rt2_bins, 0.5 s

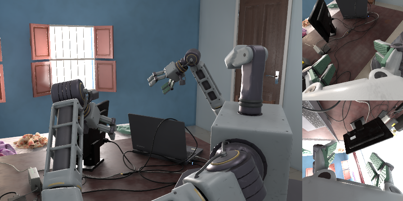R 477 -542 447, 77 -7 -64, 45 77 46, 91. L 496 56 374, 10 -73 -68, -98 -17 4, 112. Camera 19 887 668, 32 -93 -19, -95 -33 1

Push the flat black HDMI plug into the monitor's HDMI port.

0 146 153 79 160 156 70 96 128 128 128 128 128 128 0
